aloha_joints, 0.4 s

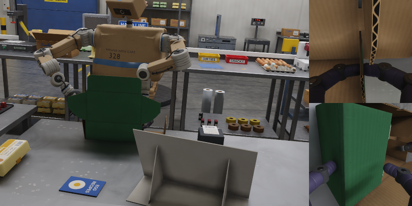R joints 66 35 -73 81 -64 17 35, 409 -107 119, -9 70 -71, -9 70 71, 70, tips 0 -44 144, 0 42 144. L joints 85 17 -111 105 -71 -33 95, 409 169 58, 37 5 -93, -13 99 0, 0, tips 0 10 130, 0 -5 131. Torso joints 547. Base. Camera 1950 437 693, -95 -13 -30, -15 99 6
[1.480, 0.296, -1.937, 1.825, -1.245, -0.577, 1.657, 0.00, 0.000, 0.010, 0.130, 0.000, -0.005, 0.131, 1.146, 0.606, -1.268, 1.411, -1.110, 0.293, 0.603, 0.55, 0.000, -0.044, 0.144, 0.000, 0.042, 0.144, 0.547, 0.000, 0.000, 0.000]

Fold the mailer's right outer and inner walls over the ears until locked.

[1.475, 0.293, -1.939, 1.818, -1.240, -0.577, 1.649, 0.00, 0.000, -0.003, 0.123, 0.000, 0.018, 0.111, 1.166, 0.561, -1.277, 1.433, -1.129, 0.224, 0.667, 0.53, 0.000, -0.041, 0.143, 0.000, 0.042, 0.144, 0.547, 0.000, 0.000, 0.000]
